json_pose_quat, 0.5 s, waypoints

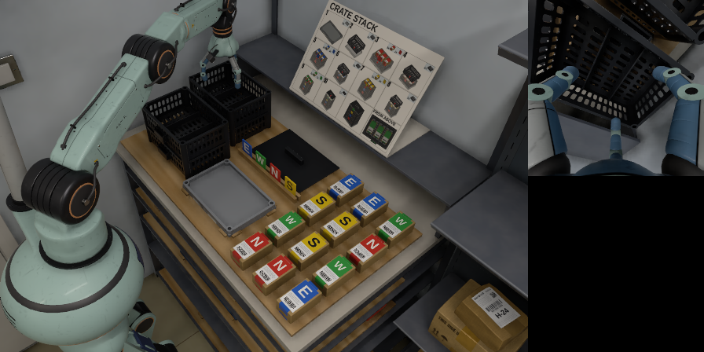R 621 302 191, 0 0 -100, -1 100 0, 115, tips 0 -66 147, 57 32 146, -57 32 146. Base. Camera -105 -831 1091, 43 55 -71, 79 -62 0
{"arm": {"position": [0.621, 0.302, 0.191], "rotation": [0.002, 0.003, -1.000, 0.000], "gripper": 0.115, "thumb": [0.000, -0.066, 0.147], "index": [0.057, 0.032, 0.146], "middle": [-0.057, 0.032, 0.146]}, "base": [0.000, 0.000, 0.000]}

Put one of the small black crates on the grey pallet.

{"arm": {"position": [0.626, 0.304, 0.110], "thumb": [0.000, -0.065, 0.146]}}
